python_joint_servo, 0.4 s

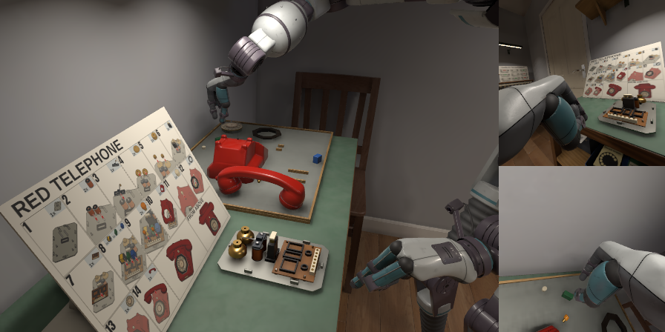R joints 94 75 -101 103 41 -82 115, 620 -615 108, 2 -6 -100, 27 -96 7, 10, tips 21 36 153, 23 79 155, 8 54 93. L joints -2 14 -8 121 -4 -24 42, 578 148 45, 61 -37 -70, -79 -24 -56, 0, tips 29 -54 100, 26 -59 153, 8 -54 93. Torso joints 523. Base. Camera 924 523 503, -31 -84 -44, -94 34 1
right.servo_j([1.639, 1.310, -1.766, 1.790, 0.719, -1.427, 2.005])
right.gripper.move(0.010)
right.move_thumb(0.021, 0.036, 0.153)
right.move_index(0.023, 0.079, 0.155)
right.move_middle(0.008, 0.054, 0.093)
left.servo_j([-0.037, 0.253, -0.148, 2.118, -0.076, -0.412, 0.735])
left.gripper.move(0.000)
left.move_thumb(0.029, -0.054, 0.100)
left.move_index(0.026, -0.059, 0.153)
left.move_middle(0.008, -0.054, 0.093)
torso.move(0.523)
base.move(0.000, 0.000, 0.000)

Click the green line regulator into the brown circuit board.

right.servo_j([1.621, 1.303, -1.769, 1.779, 0.704, -1.415, 2.018])
right.move_index(0.023, 0.080, 0.155)
left.servo_j([-0.037, 0.252, -0.148, 2.118, -0.076, -0.411, 0.735])
left.move_thumb(0.030, -0.055, 0.100)
left.move_index(0.026, -0.060, 0.154)
